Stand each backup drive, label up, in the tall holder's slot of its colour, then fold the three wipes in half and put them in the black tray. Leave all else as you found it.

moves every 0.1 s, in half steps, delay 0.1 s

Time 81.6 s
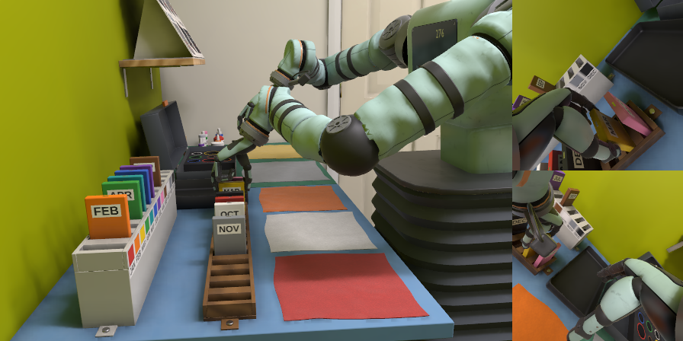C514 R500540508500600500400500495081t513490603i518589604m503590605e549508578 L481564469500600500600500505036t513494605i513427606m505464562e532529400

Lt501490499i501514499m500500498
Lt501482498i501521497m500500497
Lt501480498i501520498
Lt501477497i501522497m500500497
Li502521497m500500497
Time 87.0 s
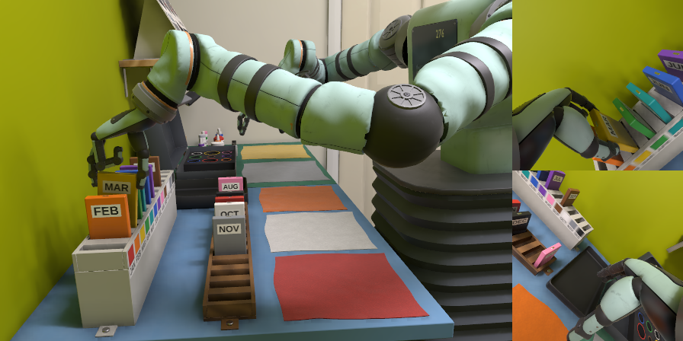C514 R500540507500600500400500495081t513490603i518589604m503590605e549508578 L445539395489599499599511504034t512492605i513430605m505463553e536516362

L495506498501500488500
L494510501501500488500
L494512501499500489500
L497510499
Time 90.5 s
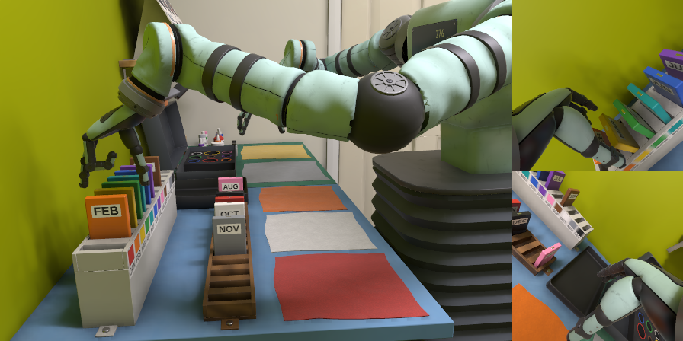C514 R500540507500600500400500495081t513490603i518589604m503590605e549508578 L444537395499600499600501504051t512504605i513417605m505464562e532513365

L572472502
L589492505
L593502512
L586508525
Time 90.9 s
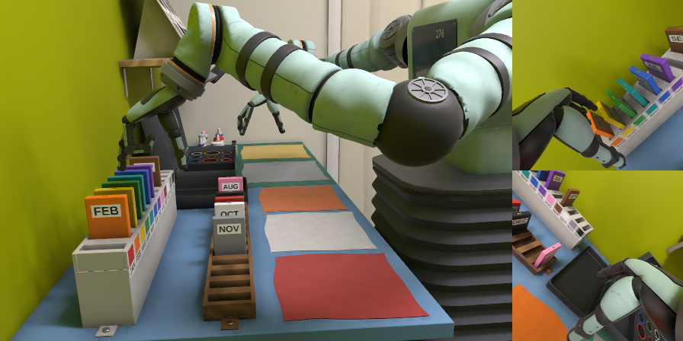C514 R500540507500600500400500495081t513490603i518589604m503590605e549508578 L460533396499600500600501504051t512504605i513417605m505464562e539515357

L567518550
L547526573
L536530583
L534530583
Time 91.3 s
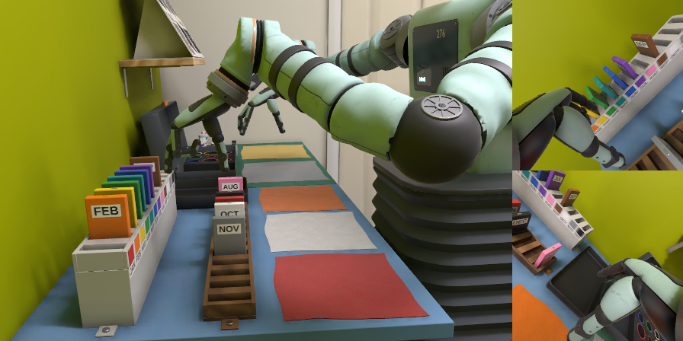C514 R500540507500600500400500495081t513490603i518589604m503590605e549508578 L473538408499600500600501504051t512504605i513417605m505464562e542519355

L536530583
L535532581
L531540572
L527548560
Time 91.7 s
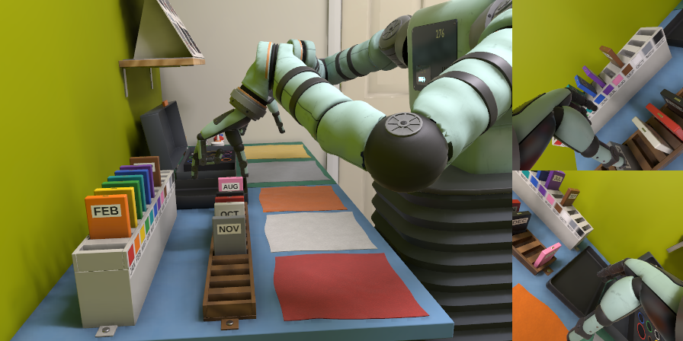C514 R500540507500600500400500495081t513490603i518589604m503590605e549508578 L480546427500600500600500504051t512504605i513417605m505464562e539524364

L517556534
L507558510500500500500
L504548500
L504538498
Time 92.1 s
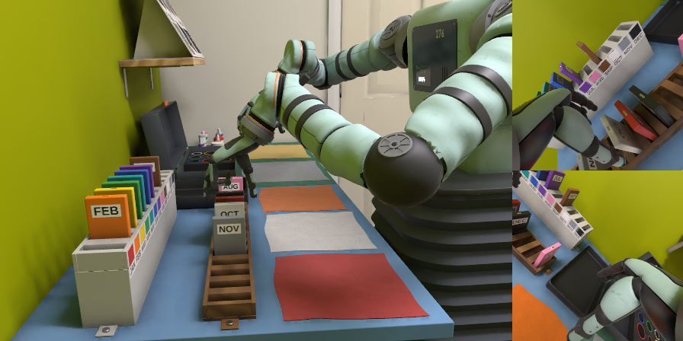C514 R500540508500600500400500495081t513490603i518589604m503590605e549508578 L483558433500600499600500505051t512504605i513417605m505464562e541531370

L501526497
L502516499
L502506499
hold
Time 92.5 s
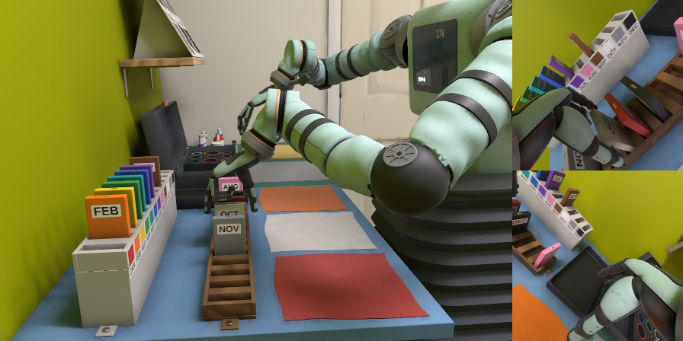C514 R500540507500600500400500495081t513490603i518589604m503590605e549508578 L483564433500600499600500504051t512504605i513417605m505464562e543534370

hold
Lt500497500i500503500
Lt500495500i500505500
Li500505500
Lt500496500i500505500
Lt500496500i500505500
Lt500496500i500505500
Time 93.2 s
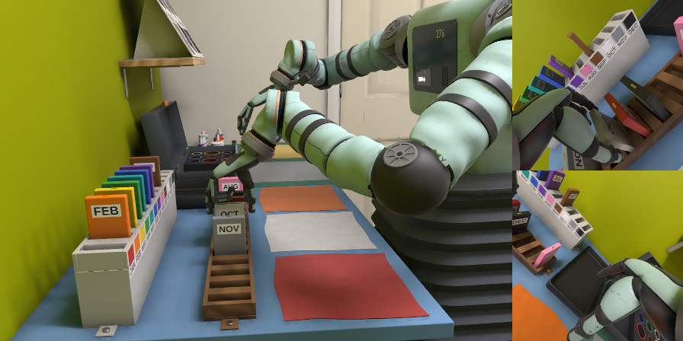C514 R500540507500600500400500495081t513490603i518589604m503590605e549508578 L483564433500600500600500504043t512499605i513423605m505464562e543534370

Lt500496500i500505500
Lt500497500i500505500
Lt500497500i500505500
Lt500501500i500501500
